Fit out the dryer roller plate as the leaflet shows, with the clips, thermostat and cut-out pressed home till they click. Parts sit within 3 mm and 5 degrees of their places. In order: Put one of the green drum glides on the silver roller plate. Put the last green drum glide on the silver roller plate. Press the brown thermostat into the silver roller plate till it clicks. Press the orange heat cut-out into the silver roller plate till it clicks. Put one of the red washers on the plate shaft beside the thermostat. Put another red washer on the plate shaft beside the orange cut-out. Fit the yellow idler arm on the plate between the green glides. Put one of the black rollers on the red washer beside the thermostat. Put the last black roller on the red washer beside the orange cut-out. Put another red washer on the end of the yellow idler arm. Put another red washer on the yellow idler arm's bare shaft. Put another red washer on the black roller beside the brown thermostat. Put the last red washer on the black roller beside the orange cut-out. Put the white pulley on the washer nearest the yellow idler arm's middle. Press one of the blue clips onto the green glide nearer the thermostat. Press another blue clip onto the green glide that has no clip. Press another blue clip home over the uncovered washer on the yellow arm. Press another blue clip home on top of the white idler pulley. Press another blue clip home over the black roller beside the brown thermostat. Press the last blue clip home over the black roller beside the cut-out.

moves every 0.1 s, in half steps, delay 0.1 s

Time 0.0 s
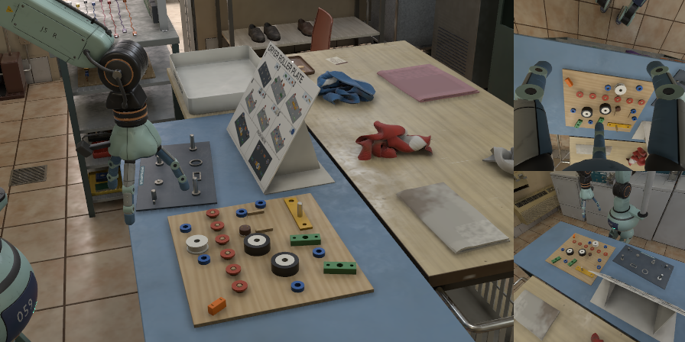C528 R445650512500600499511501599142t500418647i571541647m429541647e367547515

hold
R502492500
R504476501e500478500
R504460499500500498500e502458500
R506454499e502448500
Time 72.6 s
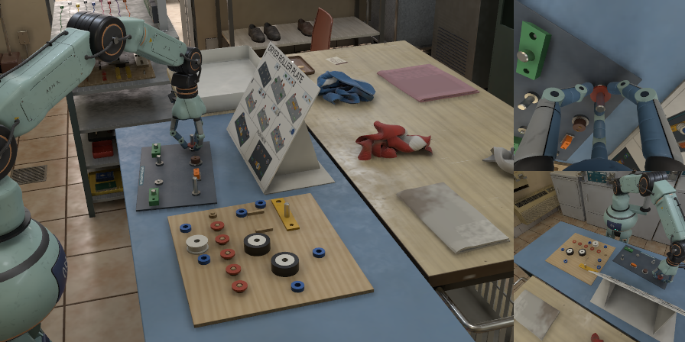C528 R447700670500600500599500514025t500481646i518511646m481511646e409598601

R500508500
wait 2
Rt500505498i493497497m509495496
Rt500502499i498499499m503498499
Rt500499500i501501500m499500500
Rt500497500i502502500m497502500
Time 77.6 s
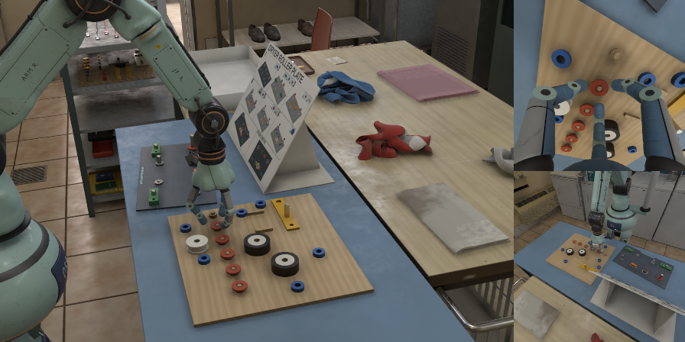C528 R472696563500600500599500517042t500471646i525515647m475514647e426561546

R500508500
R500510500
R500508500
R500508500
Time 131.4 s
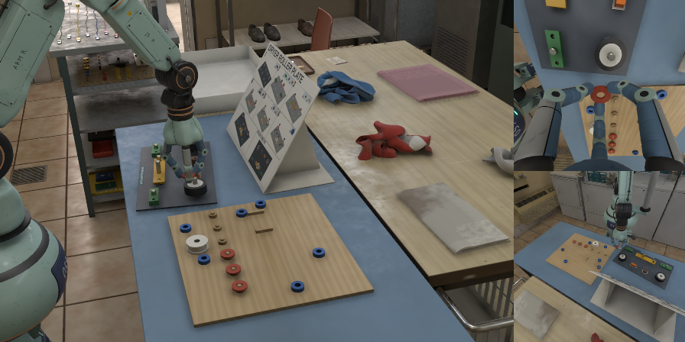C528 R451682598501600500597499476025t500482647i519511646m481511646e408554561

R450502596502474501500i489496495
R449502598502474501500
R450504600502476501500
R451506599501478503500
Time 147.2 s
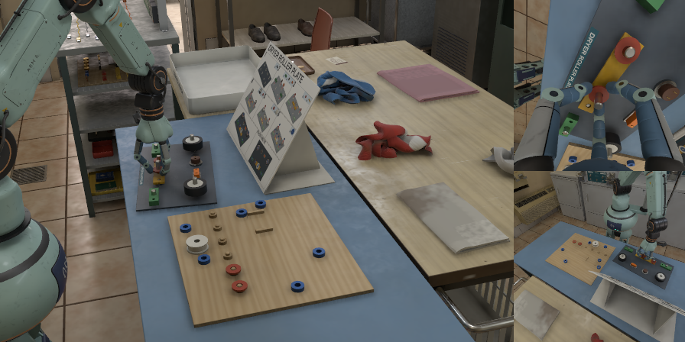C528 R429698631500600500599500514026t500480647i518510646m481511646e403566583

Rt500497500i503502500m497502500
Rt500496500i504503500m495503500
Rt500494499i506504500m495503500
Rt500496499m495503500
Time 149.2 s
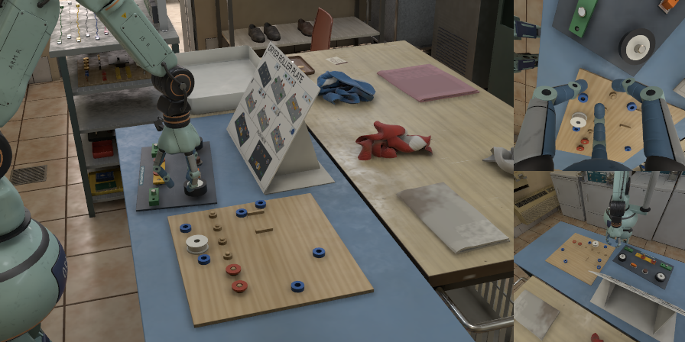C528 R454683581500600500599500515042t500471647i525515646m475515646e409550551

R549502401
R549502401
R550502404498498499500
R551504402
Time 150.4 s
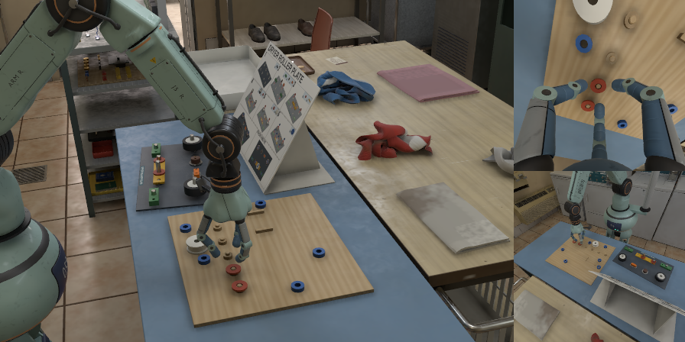C528 R483691522499600500599501516042t500471647i525515646m475515646e429560524

R501514498
R500508500
hold
hold
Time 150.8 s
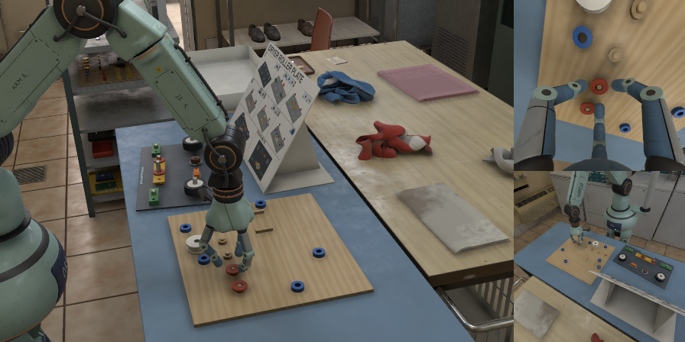C528 R483695521500600500599500516042t500471647i525515646m475515646e431562524

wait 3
R502502501
R500504500
R500506500500498500500
R500506500
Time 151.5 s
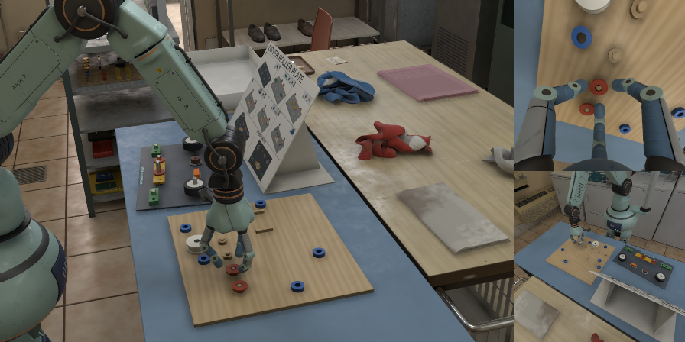C528 R483696521500600500599500516042t500471647i525515646m475515646e431562524

R499506502
R499508502
R500510500
R500508500
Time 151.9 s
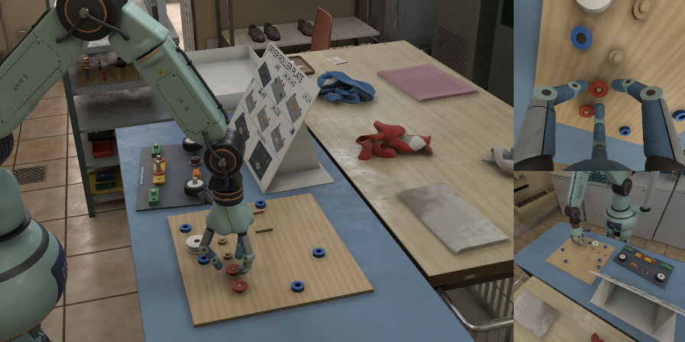C528 R483697521500600500599500517042t500471647i525515646m475515646e432563524

R500508500
R500508500
R500508500
R500508500
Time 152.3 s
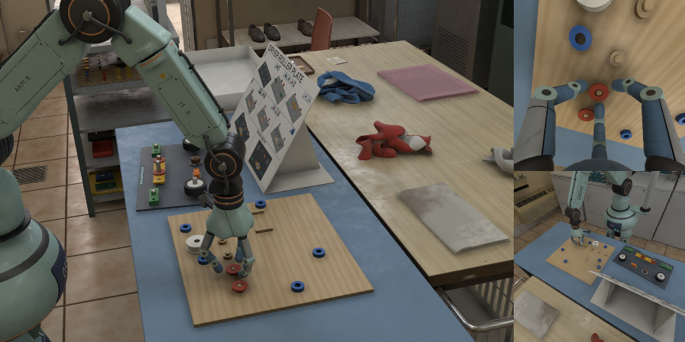C528 R483699521500600500599500517042t500471647i525515646m475515646e433565524

R500506500
hold
hold
Rt500505500i496498500m504498500
hold
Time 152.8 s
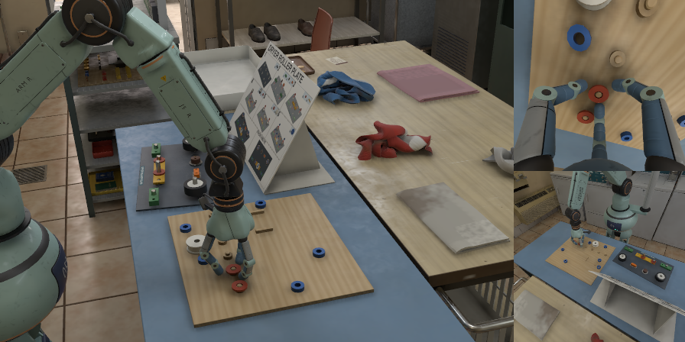C528 R483700521500600500599500517042t500471647i525515646m475515646e434565524

Rt500505500i496498500m504498500
Rt500505500i496498500m504498500
Rt500505500i496498500m504498500
Rt500505500i496497500m504497500
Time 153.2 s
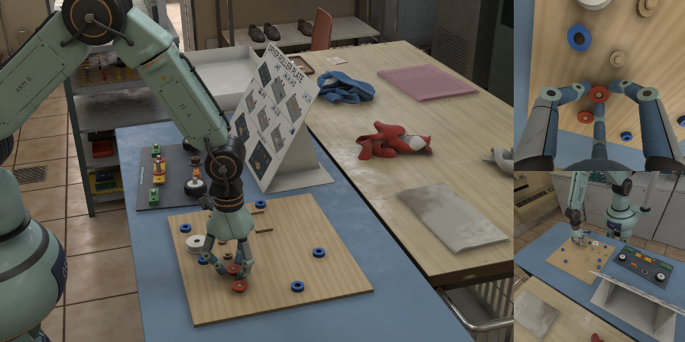C528 R483700521500600500599500517031t500478647i521513646m479512646e434565524

Rt500499500i496497500m500499500
Rt500503499i497498499m503498499
Rt500507497i494496496m508495496
Ri494497496
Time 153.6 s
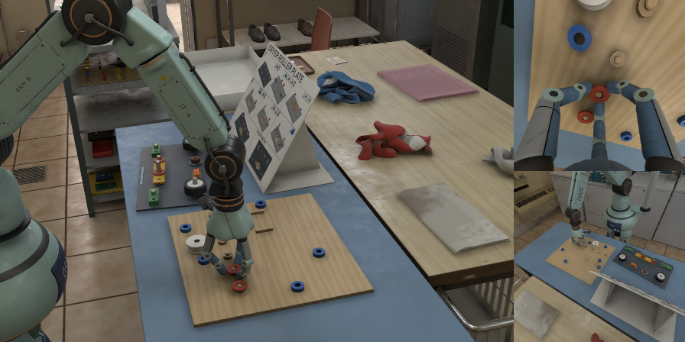C528 R483700521500600500599500517028t500479647i519511647m480511647e434565524

R500498500
R500484500i494497498
R499464506
R493446528
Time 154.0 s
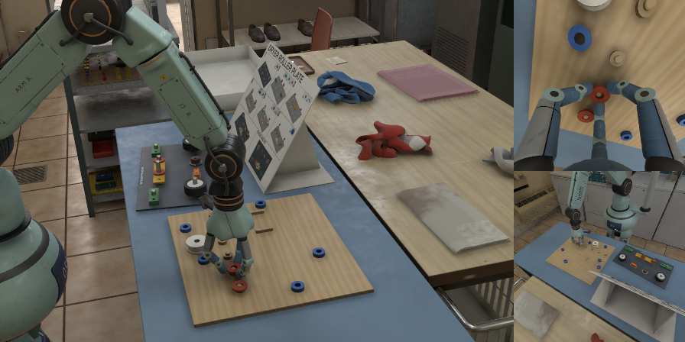C528 R483699521500600500599500517026t500480646i518511646m481511646e433564524

R485438554
R480448576t500507497i492496497m509494496
R477464593i491496496m510494495
R476476599t500508497i490495496m511493495
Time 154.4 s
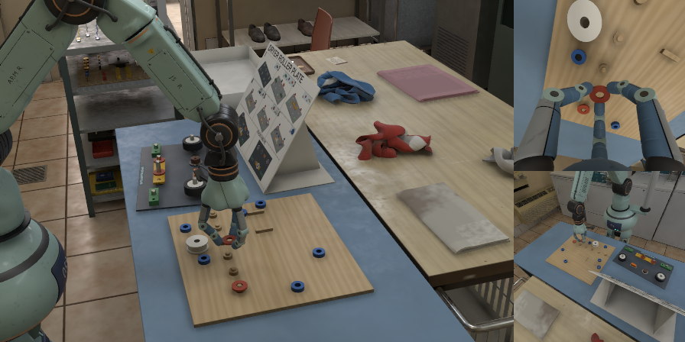C528 R481687532500600499599500517026t500480646i518511646m481511646e425556530

R475484601
R475492601
R475496601502502501500t500508496
R476498603
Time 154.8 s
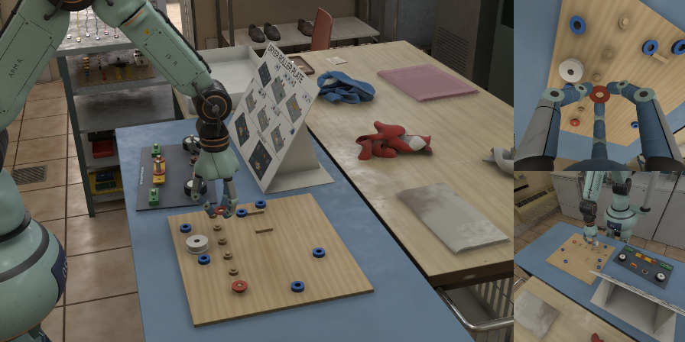C528 R475683557500600499599500517025t500481646i518510646m481511646e419554542

R477500602
R474500603
R474500603
R474500603
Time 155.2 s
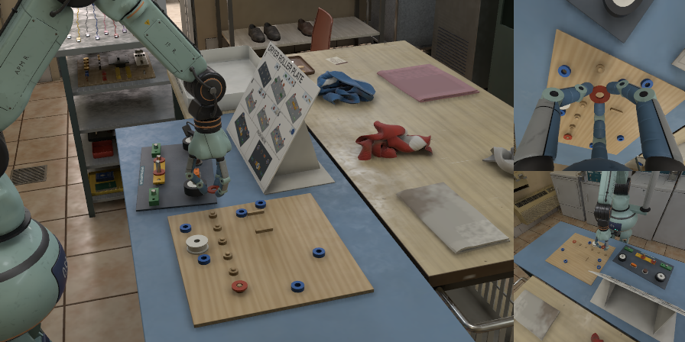C528 R470683577500600499599500516025t500481646i518510646m481511646e417555550

R476500603
R477500602502502501500
R474500603
R476500603
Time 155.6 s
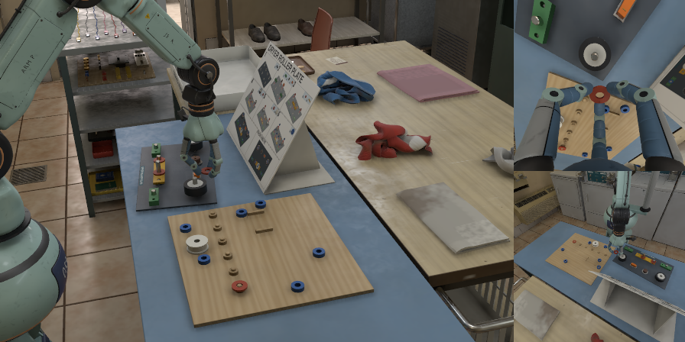C528 R464683603500600499599500515025t500481646i518510646m481511646e415560564

R477500602
R475500601
R475500601
R474500603
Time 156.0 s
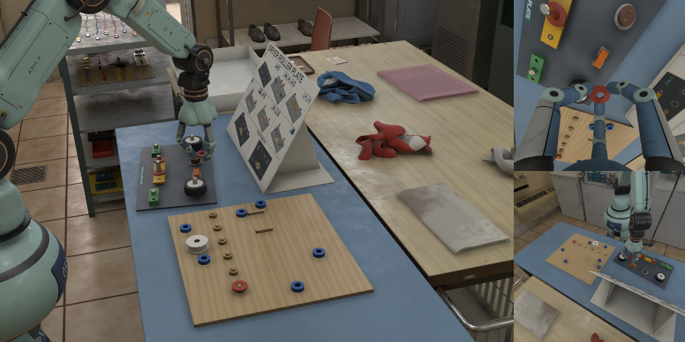C528 R459683623500600499599500515025t500481646i518510646m481511646e413565573

R476500603
R476502603503502499500
R476506603t500508497i490496496
R477508597
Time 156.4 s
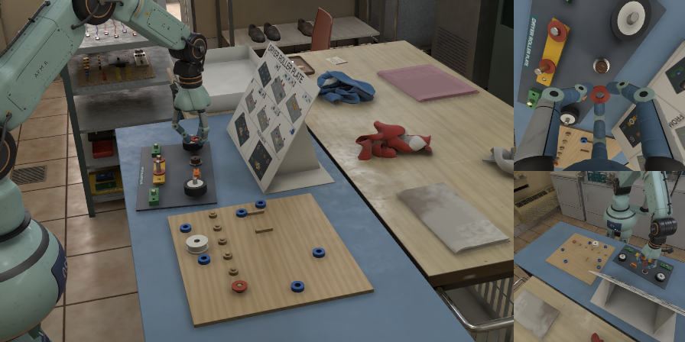C528 R453683646500600499599500514025t500481646i518510646m481511646e411574585

R477512593
R481514574
R486518552
R495518529
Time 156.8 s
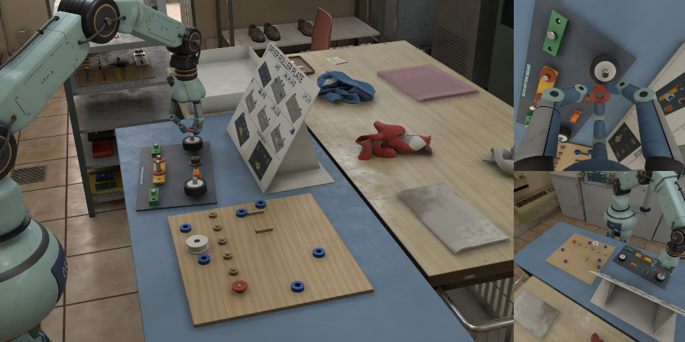C528 R448685666500600500599500514025t500481646i518511646m481511646e409587596

R498516512
R500510504
R500508500
hold
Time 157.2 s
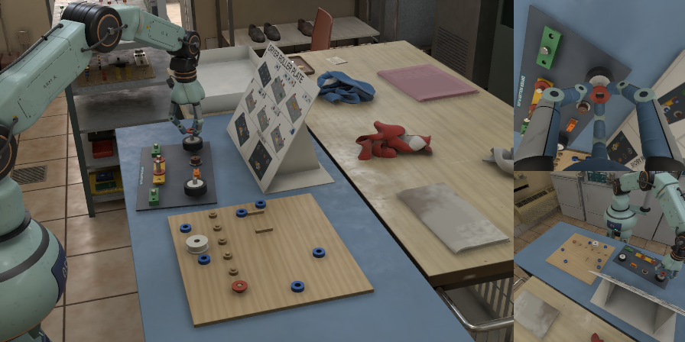C528 R447689670500600500599500514025t500481646i518511646m481511646e408593599

hold
hold
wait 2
R500502500
R499506502
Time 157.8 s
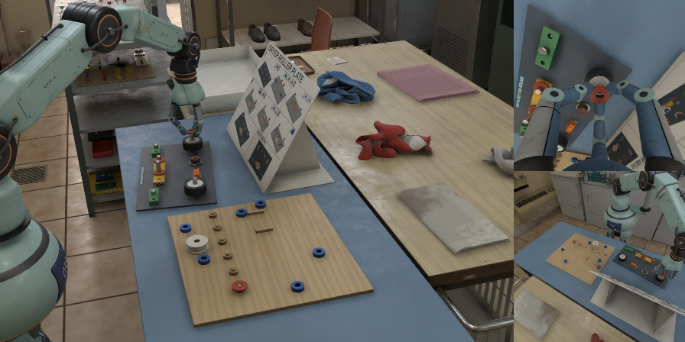C528 R447689670501600500599499514025t500481646i518511646m481511646e408592599

R499508502
R500508500
R500510500
R498510499
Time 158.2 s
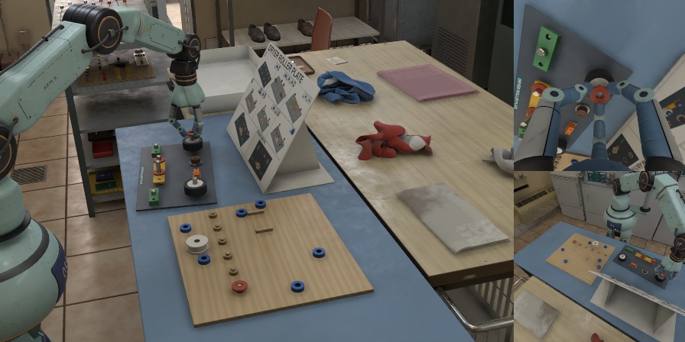C528 R447691670501600500599499514025t500481646i518511646m481511646e409593599

R498510499
R500510500
R502508501
hold
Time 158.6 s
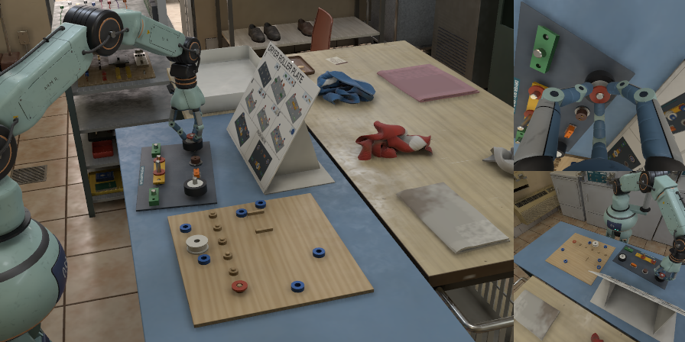C528 R447693670500600500599500514025t500481646i518511646m481511646e409594600

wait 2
Rt500504498i495498498m506497497
Rt500499500i499500500m501500500
Rt500498500i502501500m498501500
Rt500496500i504502500m497502500
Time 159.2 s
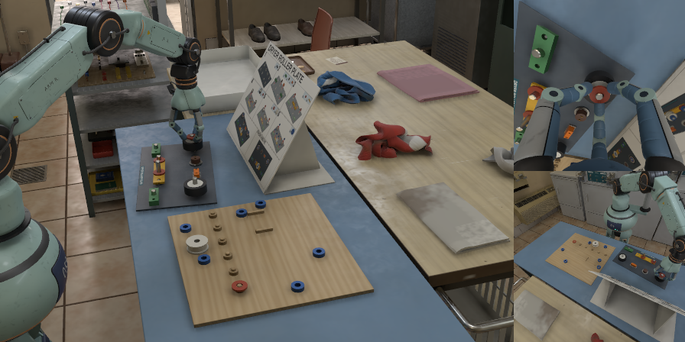C528 R447693670500600500599499514028t500479646i518511646m480512647e409595600

Rt500494500i505503500m495503500
Ri504502500
hold
hold
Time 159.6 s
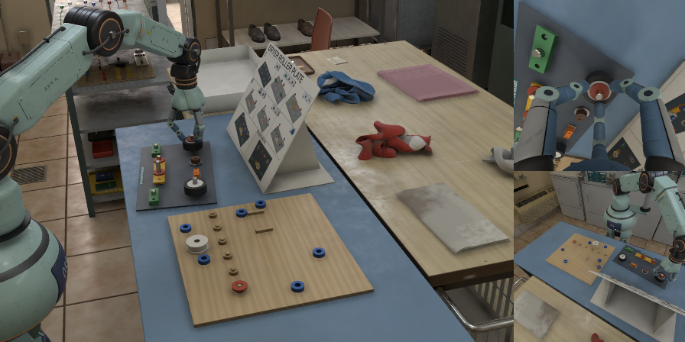C528 R447693670501600500599499514038t500473646i523514646m476514646e409595600

R500492496
R501476489
R508464470t500498500i502501500
R516460440
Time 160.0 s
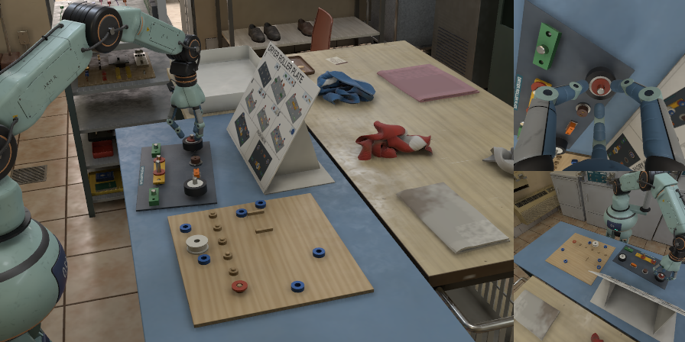C528 R448690668501600501599499514040t500473646i523514646m475514647e409592599

R521466415
R524478401
R524486397
R524492397
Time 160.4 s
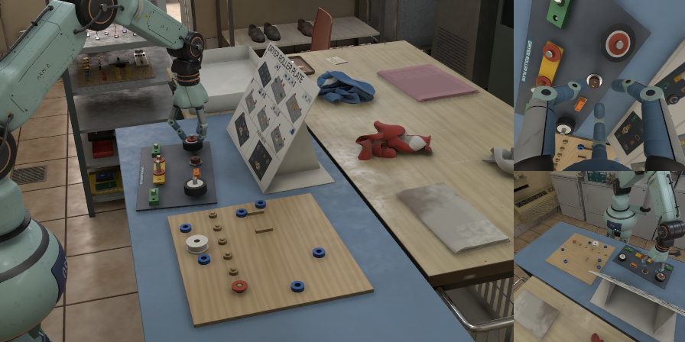C528 R452684649501600501599499514042t500471646i525515646m475514647e410577588

R526496397
R526498397
R526498397497498501500
R524500397
